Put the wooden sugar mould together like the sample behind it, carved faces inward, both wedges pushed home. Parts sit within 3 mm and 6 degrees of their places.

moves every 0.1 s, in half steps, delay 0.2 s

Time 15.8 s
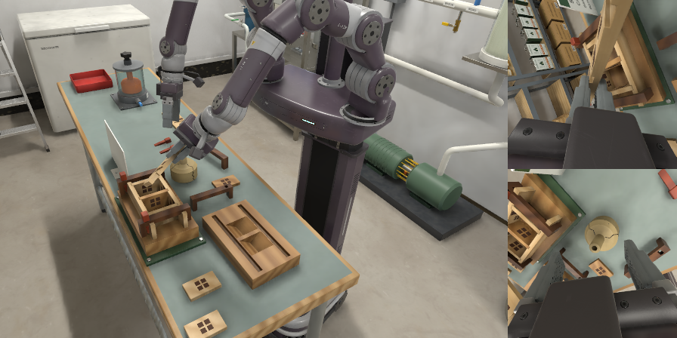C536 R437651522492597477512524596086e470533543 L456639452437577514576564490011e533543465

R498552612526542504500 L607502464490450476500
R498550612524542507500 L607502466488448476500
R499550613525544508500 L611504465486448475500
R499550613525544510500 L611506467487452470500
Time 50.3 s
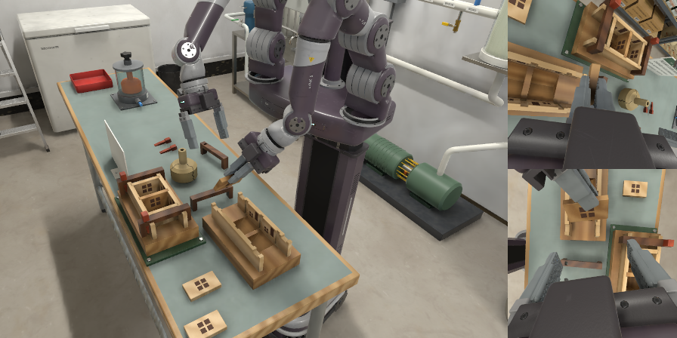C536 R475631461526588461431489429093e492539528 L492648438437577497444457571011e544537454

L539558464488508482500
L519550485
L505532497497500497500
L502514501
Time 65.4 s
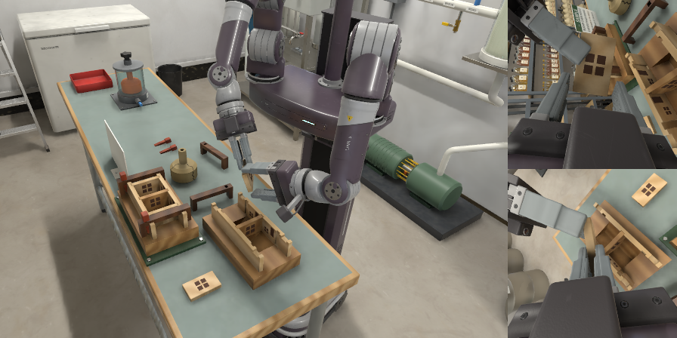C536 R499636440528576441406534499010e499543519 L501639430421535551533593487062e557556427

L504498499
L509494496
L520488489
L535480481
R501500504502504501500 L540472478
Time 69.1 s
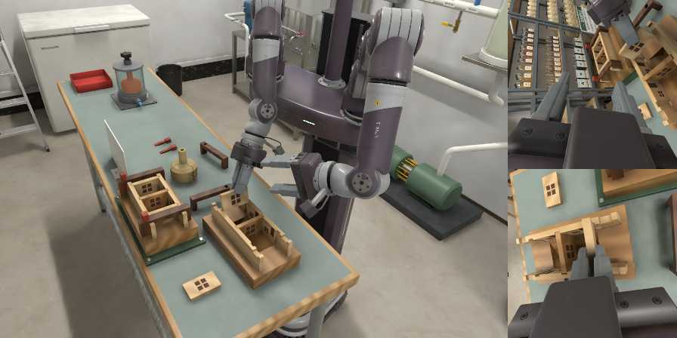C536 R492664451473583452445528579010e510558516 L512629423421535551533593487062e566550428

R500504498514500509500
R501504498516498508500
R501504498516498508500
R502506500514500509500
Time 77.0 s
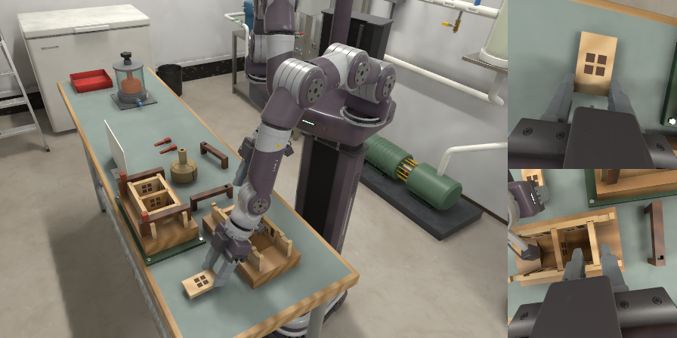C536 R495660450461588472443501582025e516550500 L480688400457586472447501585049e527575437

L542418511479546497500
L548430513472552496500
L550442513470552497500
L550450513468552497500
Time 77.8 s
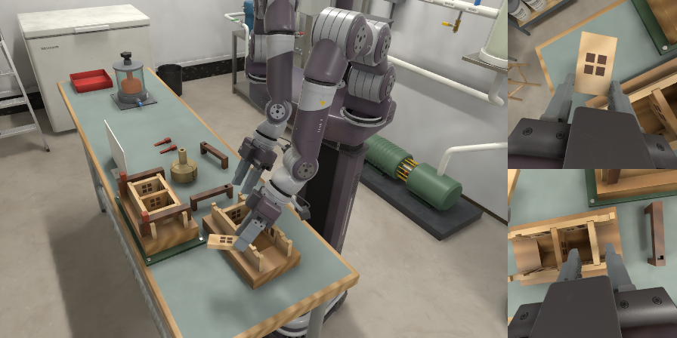C536 R496659449462588471440501580035e516549500 L500660404441577474513541590049e545551439

R536466479498460490500 L548462511465548498500
R545460475496450491500 L550464513463546499500
R549456474492446492500 L548464513463546499500
R551454473490442492500 L548464513461546499500
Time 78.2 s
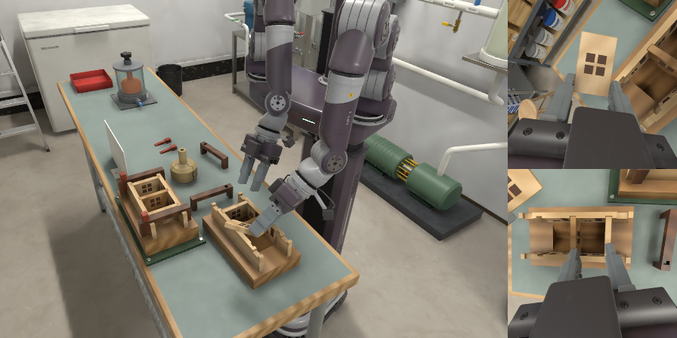C536 R503653445475589461423506563035e515544504 L509654406435572476539559571049e555546438

R551454473490442492500 L548466511459544500500
R551454473490444494500 L548466511459544500500
R550454476491444496500 L548466511459542500500
R550454476491442498500 L548466511457542502500
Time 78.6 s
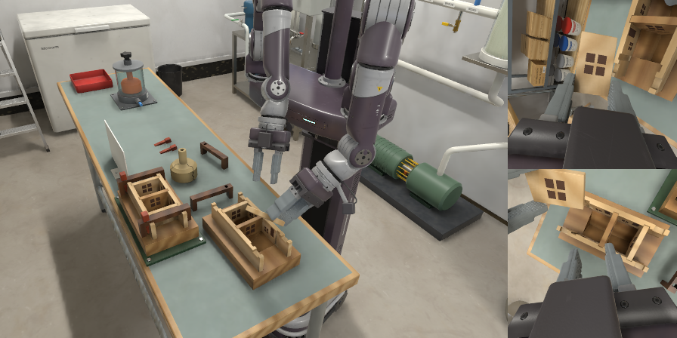C536 R514644439498586449404513526035e514540510 L519646408428565478557575534049e566542438

R550454476492442500500 L548466511455540503500
R550454476492444502500 L548466513455540501500
R548454478490444502500 L548466513455538501500
R545456481488448501500 L548466511453536503500
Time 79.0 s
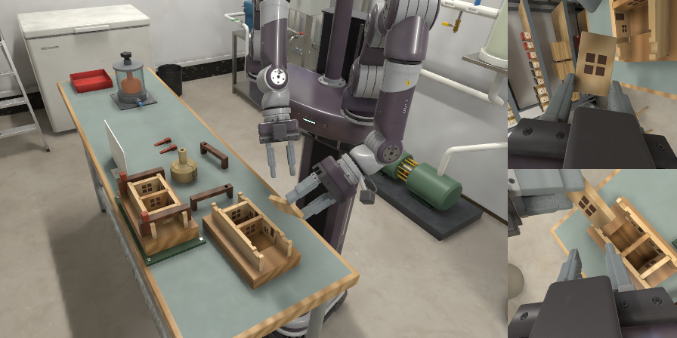C536 R524635433519583448402512484035e513537510 L530640410421559480561579491049e577540440

R539462484487454499500 L548466511451536503500
R530472489491466498500 L546468512453534503500
R519480493494478499500 L542470511459530502500
L529478508470520503500
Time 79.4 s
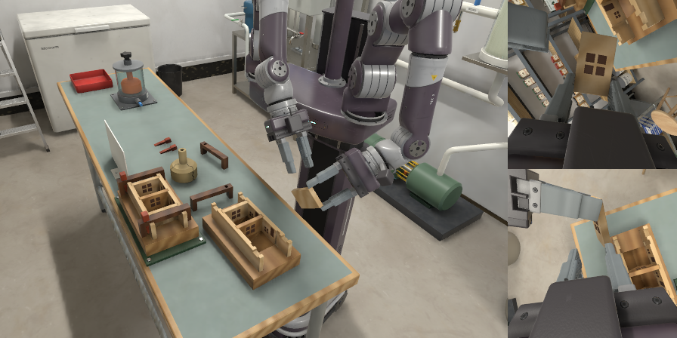C536 R532627429535580451413509452035e512537510 L540633412416551482552569451049e587538443

R502496501 L518486506480512503500
L507492504490506500500
hold
hold
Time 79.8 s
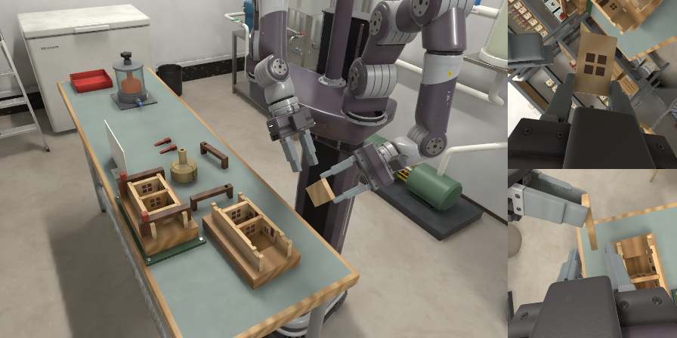C536 R534626429537579452415508448035e512537510 L545630413413547483546560435049e591538445

hold
R505508497
R512522489501500498500 L500498502
R518536481
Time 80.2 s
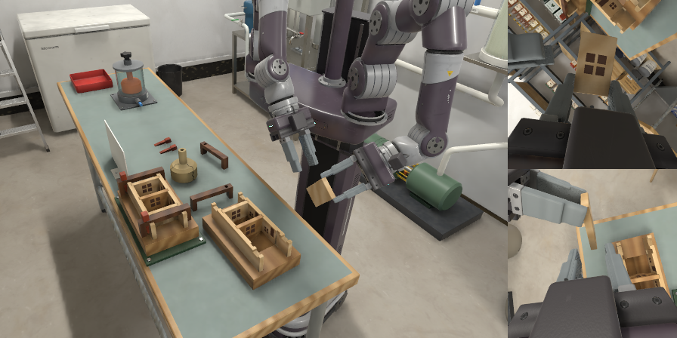C536 R534627428537579451415509448035e512538509 L545630413414547483546560435049e591537445

R521542476
R518536479
R513526487
R507512494
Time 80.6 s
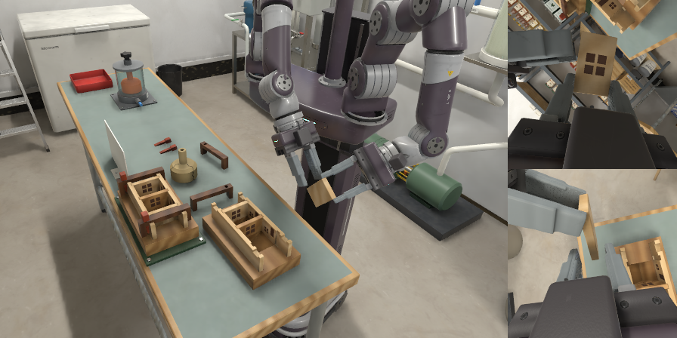C536 R538636423538579452415510448035e514544503 L545630413414548483546560435049e591537445

hold
hold
R499498504500500500464
hold
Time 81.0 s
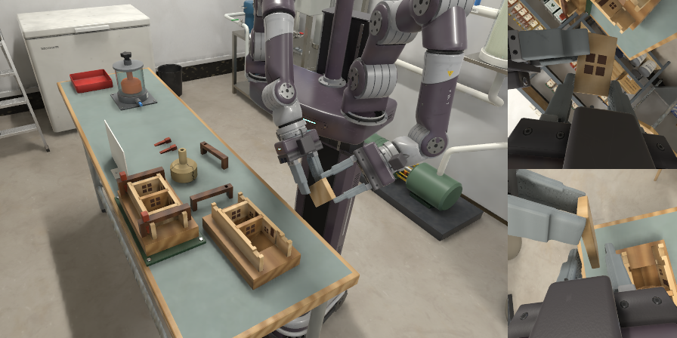C536 R539637422538579452415510449035e514546502 L545630413414547483546560435049e591537445

hold
hold
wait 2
L499498502500502500513
hold
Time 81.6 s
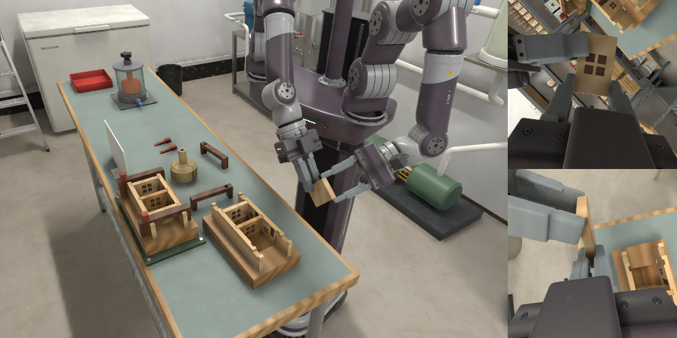C536 R539637422538579452415510449010e514546502 L545630413414547483546560435049e591537445

hold
L501498504
L505496505
L512492505
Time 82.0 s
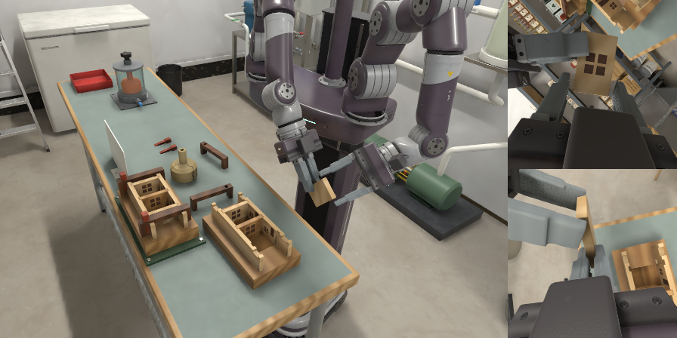C536 R539637422538579452415510449010e514546502 L545630413413547484545560434062e591538445

L522484507
L535476510
R499498502499496502500 L544466512
R492500502496490507500 L542456511
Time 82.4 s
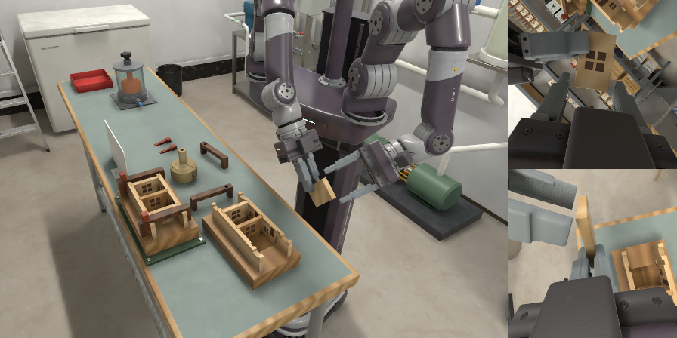C536 R539637422538579453415510448010e514546502 L551626414413547484545560435062e593536447

R484504500494482516500 L531458509
R473510498490474527500 L516468506500500500500
R466514496488466534500 L505480503
R464514494487460538500 L500490502
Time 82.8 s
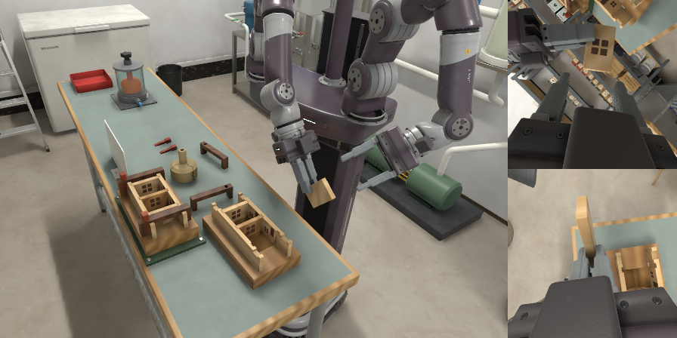C536 R535639422534582454424495436010e514547501 L556619415414547483546560435062e595531454

R462514495489456540500
R462514495489454542500
R462514495491454539500
R460514495493454539500
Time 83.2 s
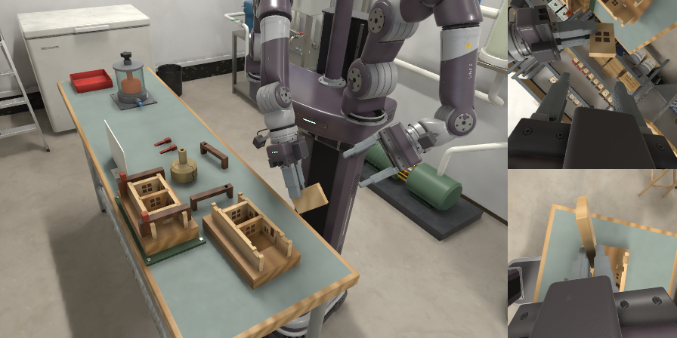C536 R528642420525586456449473418010e513548498 L557619415414547484546560435062e595530455

R460514497495454538500
R460514497495454538500
R462514497497452538500
R462514495499452537500
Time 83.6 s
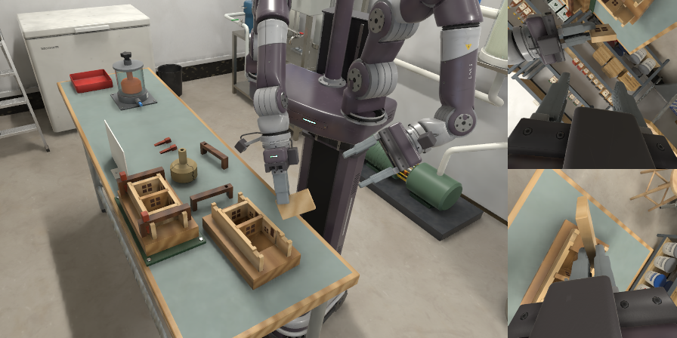C536 R520645419515590459489461409010e512550496 L556619415414547484546560435062e595530454

R460514495501452537500
R460516497501452537500
R462528497502454534500
R468546497503460530500
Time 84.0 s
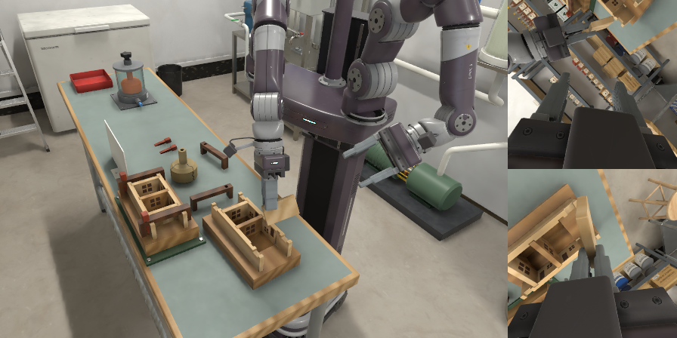C536 R511649417504593463532464412010e511553493 L556619415414547484546560435062e595530454

R477554499503470522500
R490546502
R499528502
R501510504
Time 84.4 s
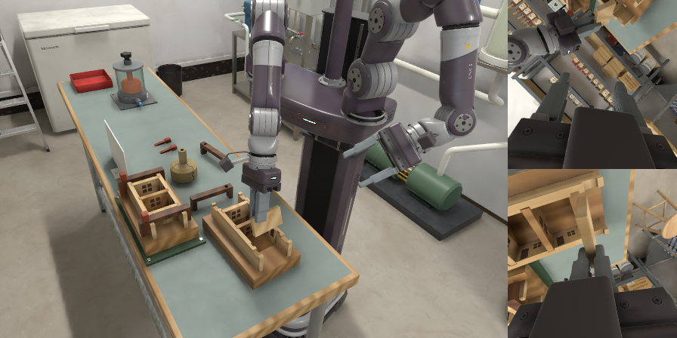C536 R506659416497594465555473421010e510560489 L556619415414547484546560435062e595530454

hold
hold
hold
R499500502
R499506502
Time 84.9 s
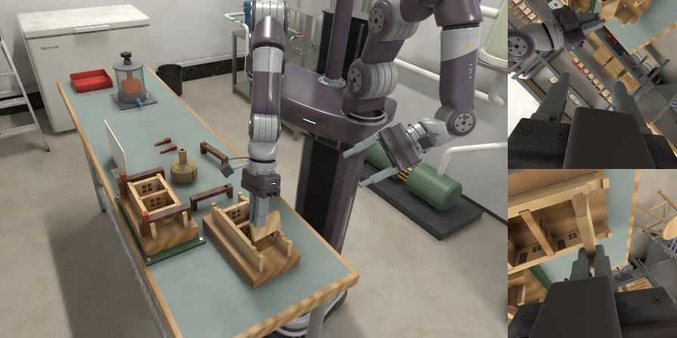C536 R507660416497594465555472421010e510561488 L556619415414547484546560435062e595530454

R501510504500500498500
R501510504
R499508502
R499506502502500500500
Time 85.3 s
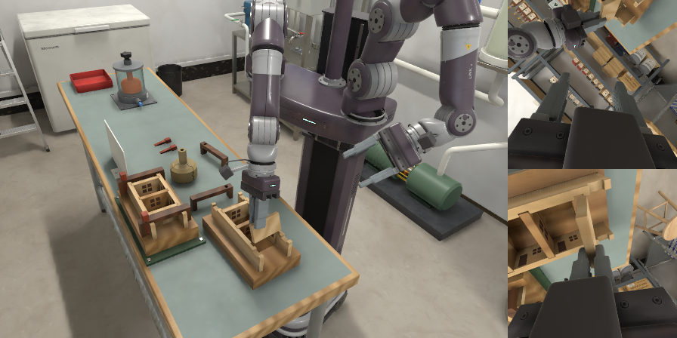C536 R507662416498594465554472421010e510563488 L556619415414547484546560435062e595530454

R499502502
R498500500
R496502501498500500500
R499502502
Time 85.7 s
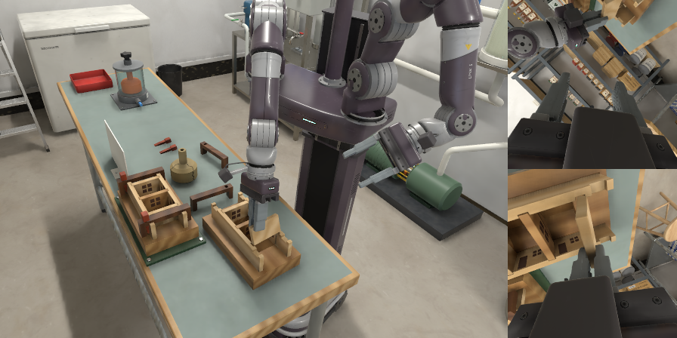C536 R506664416498594466554473421010e510564487 L556619415414547484546560435062e595530454

R501502504499500502500
R501502506503500505500
R501502506506500507500
R500502502511500510500
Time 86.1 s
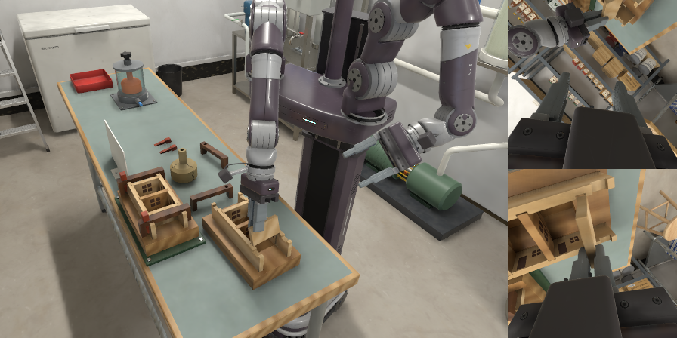C536 R506664416496594466555474421010e510564487 L556619415414547484546560435062e595530454

R502502501513500511500
R504504501513500511500
R504504499511500512500
R502504500511500512500
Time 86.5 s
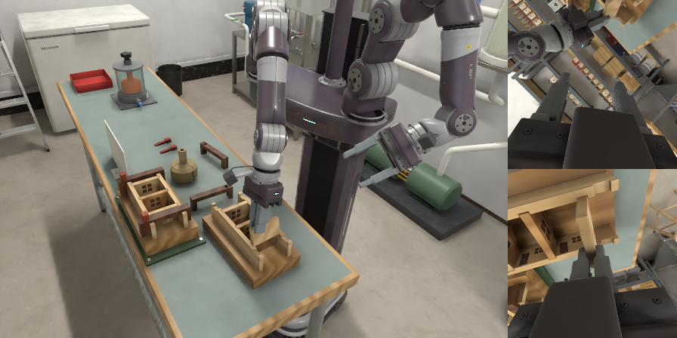C536 R507665416489596474556485419010e513567485 L557619415414547484546560435062e595530454

R502506500513500509500
R504506499512500507500
R502506500510500506500
R502506500505500505500
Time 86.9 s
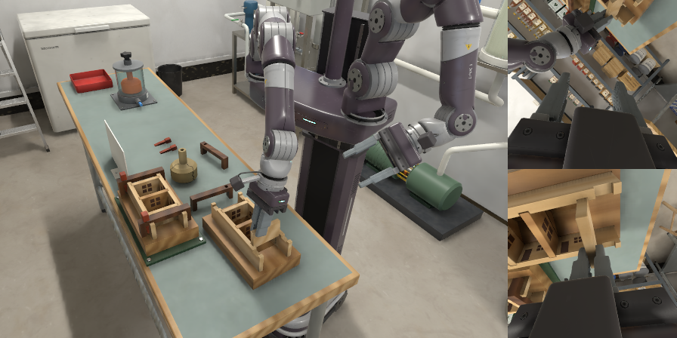C536 R508667415481597485557498418010e516573482 L556619415414547484546560435062e595530455

R500508502
R501510504
R500508502
R500508502
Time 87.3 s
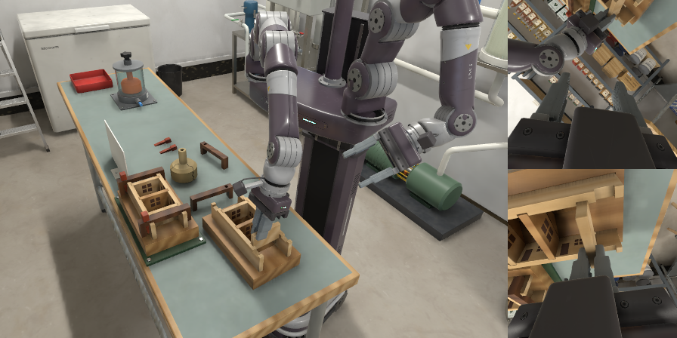C536 R508669414480597486557500418010e516576481 L556619415414547484546560435062e595530455

R500510502
R500510502
R500510502
R501508504
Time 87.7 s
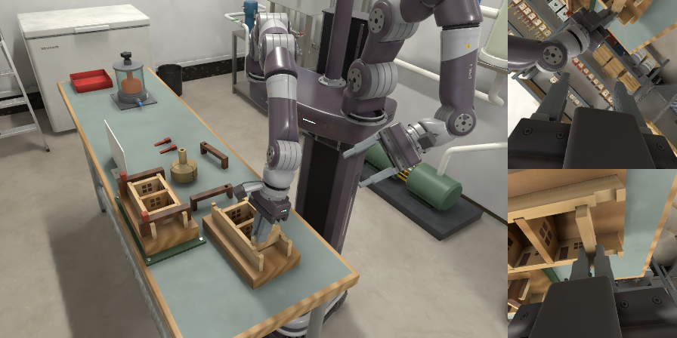C536 R508671414480597486557500418010e516578480 L556619415414547484546560435062e595530455

R501508504
R501510504
R501510504
R499510504
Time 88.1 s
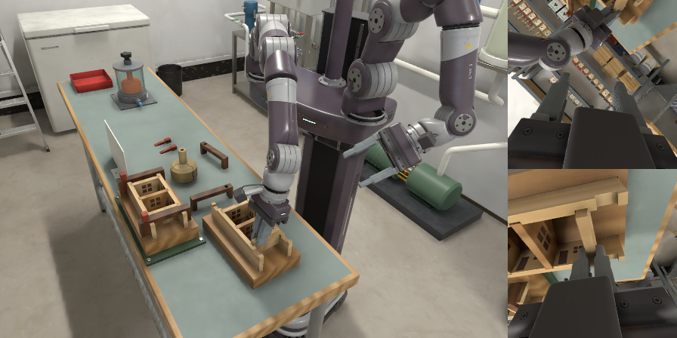C536 R508674414480597486557500418010e517580480 L556619415414547484546560435062e595530455

R499510504
R500508502
R500504502
hold
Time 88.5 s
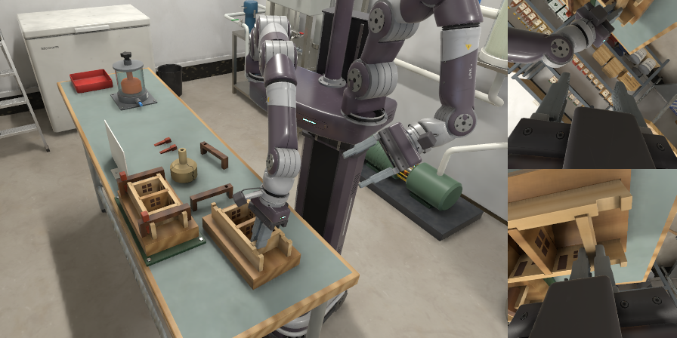C536 R508676414480597486557500418010e517582479 L556619415414547484546560435062e595530455

hold
R501502504500500498515
hold
hold
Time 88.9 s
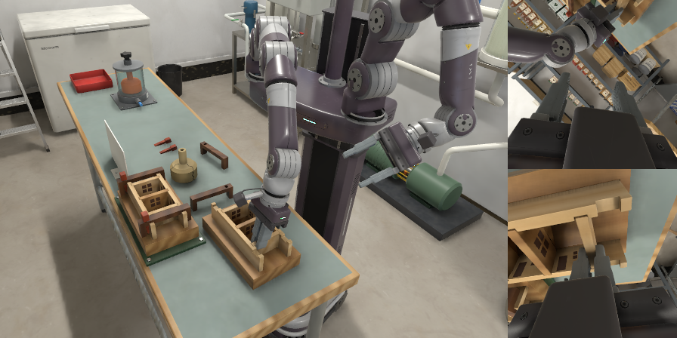C536 R508676414480597486557500418019e517582479 L556619415413547484546560435062e595530454

R499496502
R499492502
R501482504
R499466506
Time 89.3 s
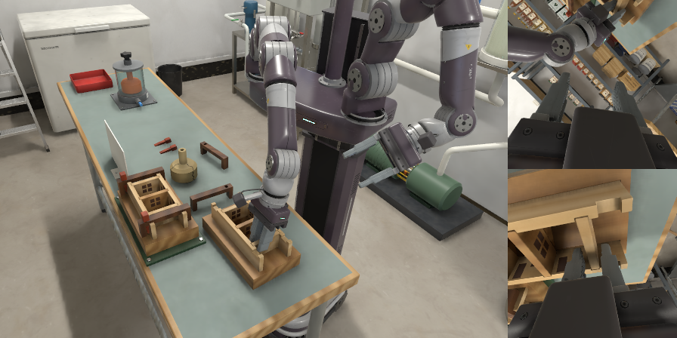C536 R508676414480597486557500418025e516581479 L556619415414547484546560435062e595530455

R492442518
R477428534
R455432554500502502500
R435448573500504502518
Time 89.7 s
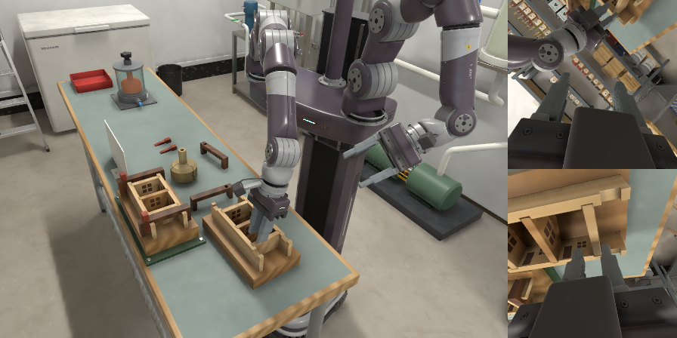C536 R506666418480597485557499418025e515571483 L557619415413547484545561435062e595530454

R426468584
R420480587502502500500
R420490587502502500500
R421496589502504501500
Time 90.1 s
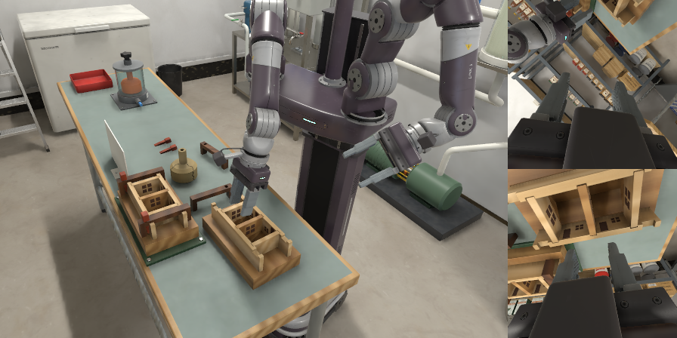C536 R491658433480597485555499417043e507556492 L556619415413547484545560435062e595530454

R423508589500504502500
R422520587500504502500
R426534584
R430546578
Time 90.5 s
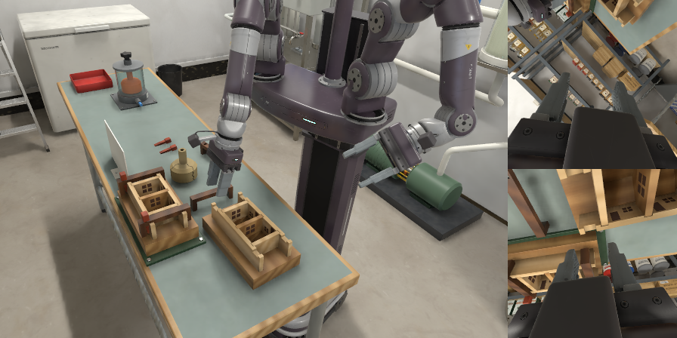C536 R473661453479597486553499415043e498550500 L556619415413547484545560435062e595530454

R441556570500502502500
R451558559500504500500
R467546541
R479530526
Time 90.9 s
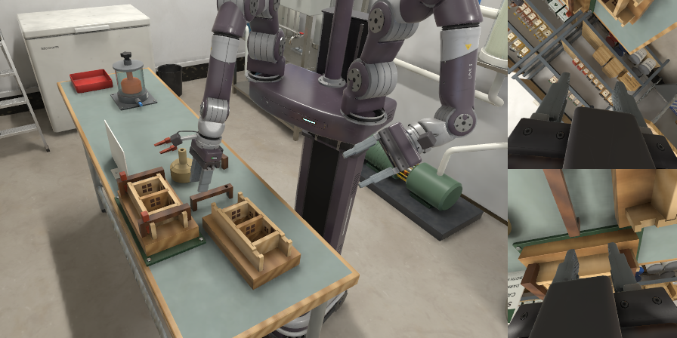C536 R462671465479597486552499415043e489556503 L556619415413547484545560435062e595530454

R491512513500500502500
hold
hold
hold
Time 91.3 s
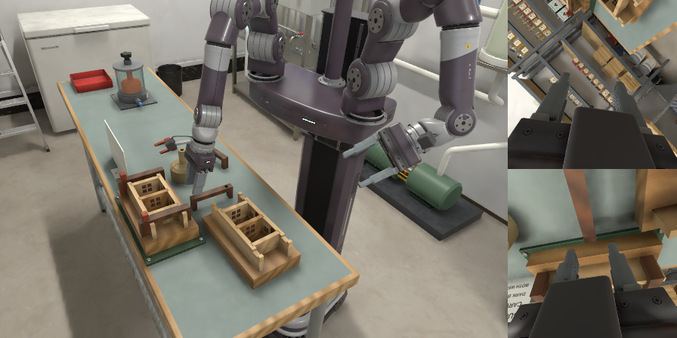C536 R460675468478597487552500414043e487559504 L556619415414547484546560435062e595530454

R496512501
R492526500
R487542499500502500500
R487550499
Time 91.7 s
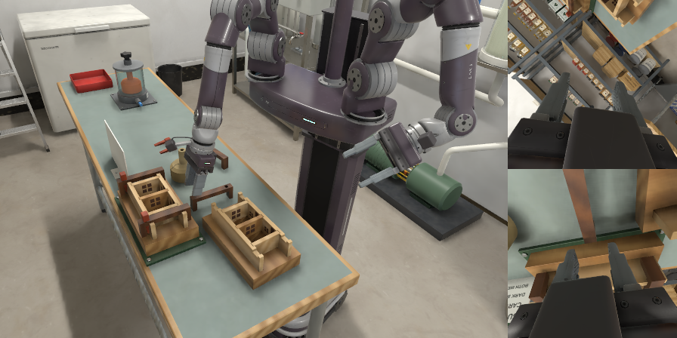C536 R459678467478597487552500414043e486562503 L556619415414547484546560435062e595530454

R489546498
R493532498
R496514499
R498504500498500500460
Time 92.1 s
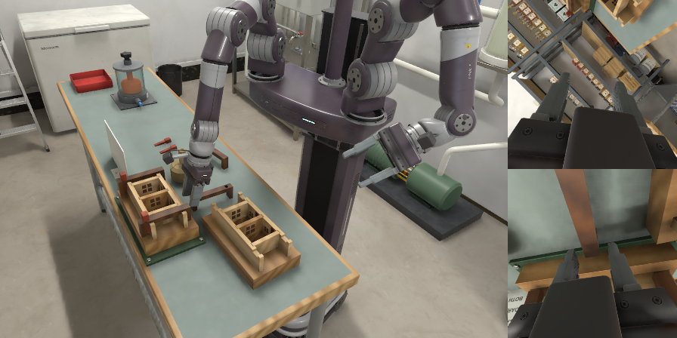C536 R457688466478597487551500414043e484570501 L556619415414547484546560435062e595530454

R500500502498500500460
R500498502500500500468
hold
R500496502
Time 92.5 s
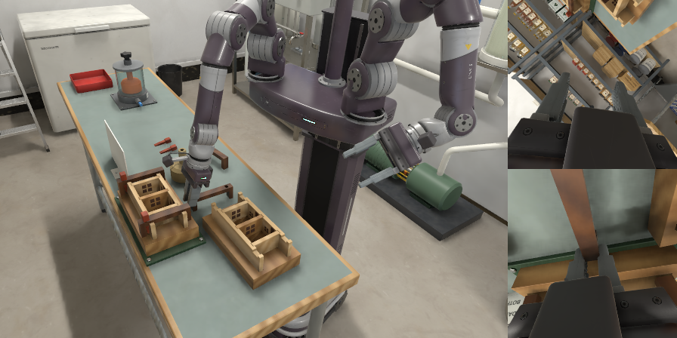C536 R456688466478597487551500414019e484571501 L556619415414547484546560435062e595530454

R501486504
R501468504498502500500
R505440503498510499500
R511418502496520493500
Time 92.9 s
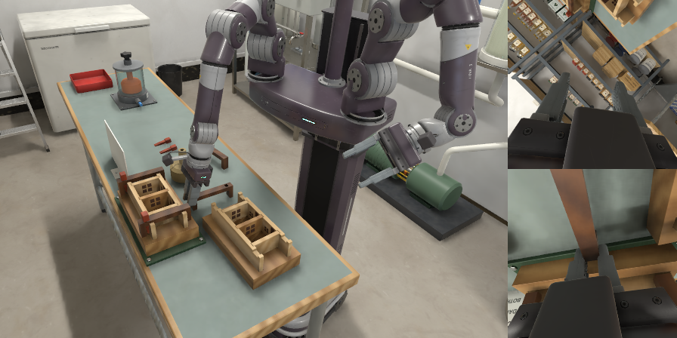C536 R456685466478597486551500414019e484568502 L556619415414547484546560435062e595530454

R520412499495536487500
R527420500494550483500
R531428499496556483500
R533434500496558483500
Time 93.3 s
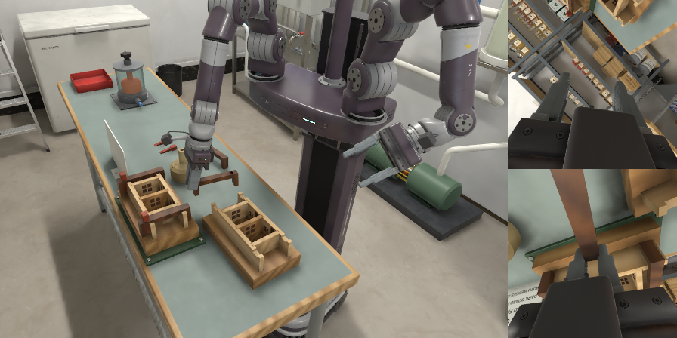C536 R460668466482597487528493404019e486552503 L556619415413547484545560435062e595530454

R533444500496558483500
R533454500496558483500
R533464500498560482500
R533472498498560482500
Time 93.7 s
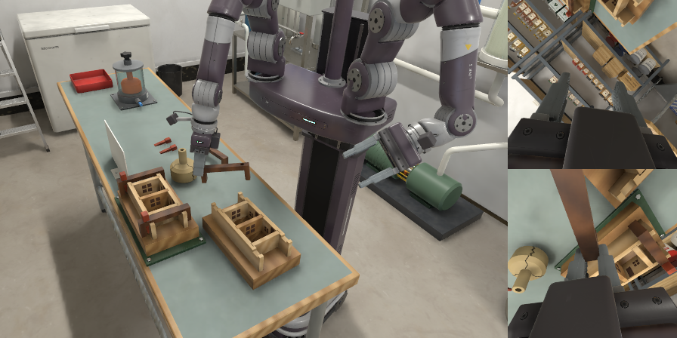C536 R468656465490599490481488403019e490543507 L556619415413547484545560435062e595530454

R533480498498560484500
R533484500500558484500
R533486500502558483500
R533490500502558483500
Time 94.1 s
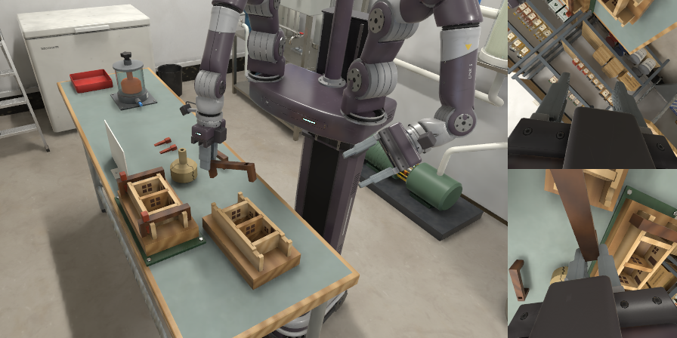C536 R474652465497600492445491417019e492540508 L556619415414547484546560435062e595530454

R531494501503558485500
R531496501505558486500
R531498501507558486500
R533498498507558486500
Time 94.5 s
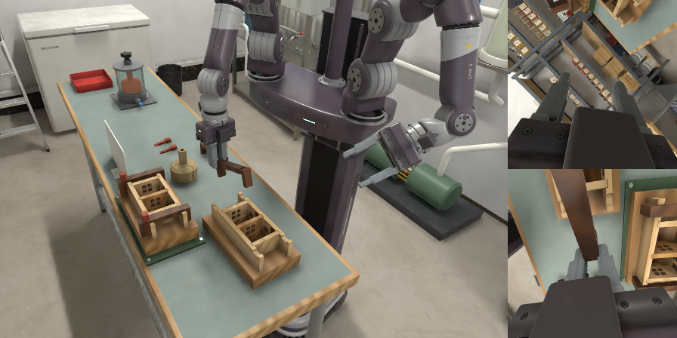C536 R481651464504600494415501447019e494540508 L556619415414547484546560435062e595530454

R533500500507558486500
R531500501507558488500
R531500501509558487500
R531498501511558487500
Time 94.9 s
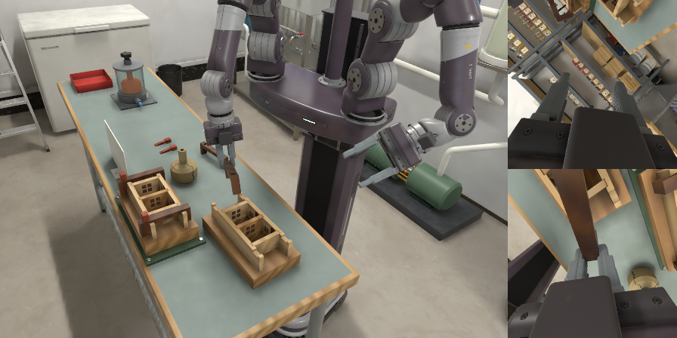C536 R487651464512599496401511488019e495540506 L556619415414547484546560435062e595530454

R531498501511558487500
R531500501513556487500
R531502501514556488500
R531502501514556488500
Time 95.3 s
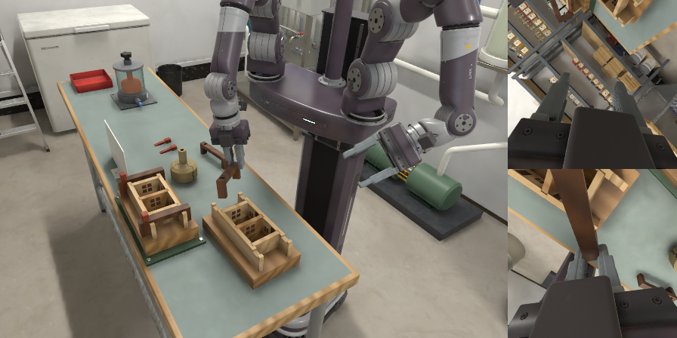C536 R495651463521598499409520536019e496541505 L556619415414547484546560435062e595530454

R531504501516558488500
R531508501518556489500
R529528501517548492500
R523546501513540493500
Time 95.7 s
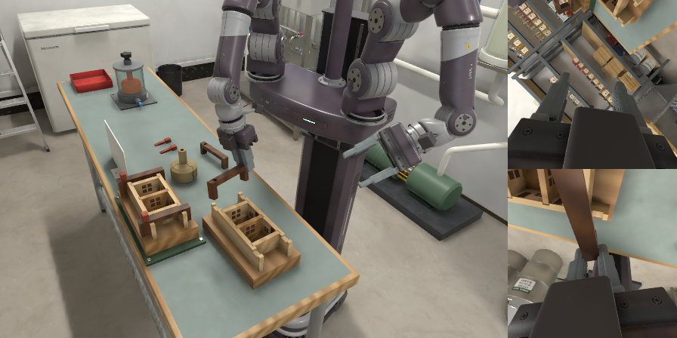C536 R501653463527596500429520568019e496543502 L556619415414547484546560435062e595530454

R513548501507524494500
R503536503
R499518504
hold
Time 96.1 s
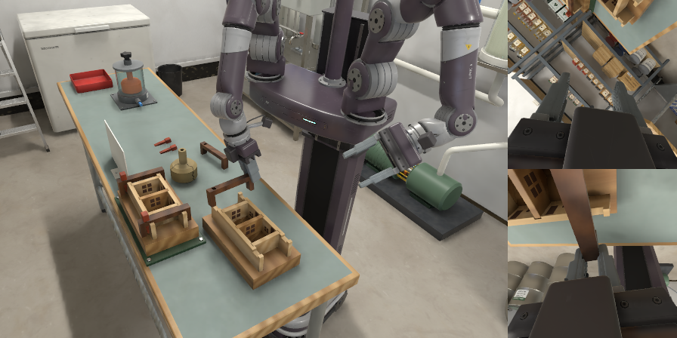C536 R504662462531595501444517581019e496549497 L556619415414547484546560435062e595530454

hold
hold
hold
R499502504499500502500
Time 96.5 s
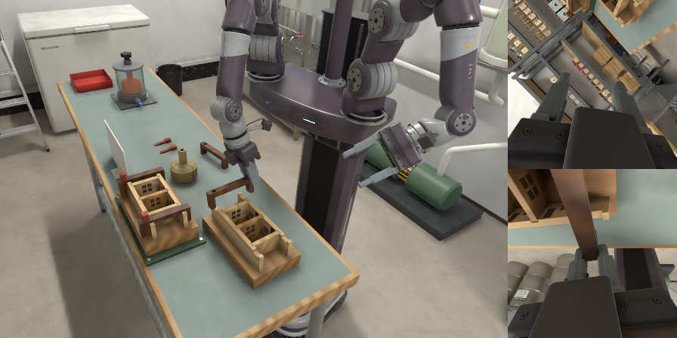C536 R504662462531595501444518581019e496550497 L556619415413547484546560435062e595530454

R499506506
R499508506499500502500
R499510506
R501510504
R500510502
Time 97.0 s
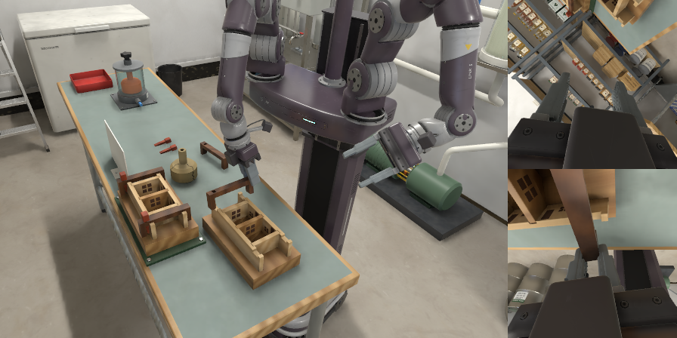C536 R504664463530595500444517581019e496551497 L556619415414547484546560435062e595530454

R500510502
R499512504
R499510504
R499510502
